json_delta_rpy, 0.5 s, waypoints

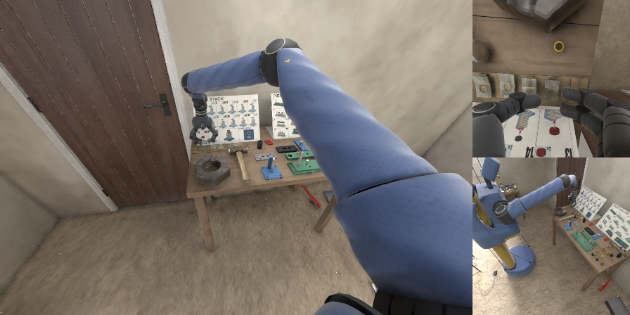R 975 -32 856, 0 2 -100, 8 100 2, 31, tips 0 -28 159, 15 26 160, -15 26 161. Base. Head -14 38. Camera 142 -23 1380, 76 -19 -62, -24 -97 0

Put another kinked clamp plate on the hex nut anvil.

{"arm": {"position": {"x": -0.5, "y": 1.8, "z": -38.0}, "rotation": {"roll": 0.2, "pitch": 0.1, "yaw": -0.3}, "thumb": {"thumb_x": 0.0, "thumb_y": -0.1, "thumb_z": 0.1}, "index": {"index_x": 0.0, "index_y": -0.4, "index_z": -0.1}, "middle": {"middle_x": 0.0, "middle_y": -0.6, "middle_z": 0.0}}, "base": {"forward": 0.1, "left": 0.0, "turn_left": 0.0}}
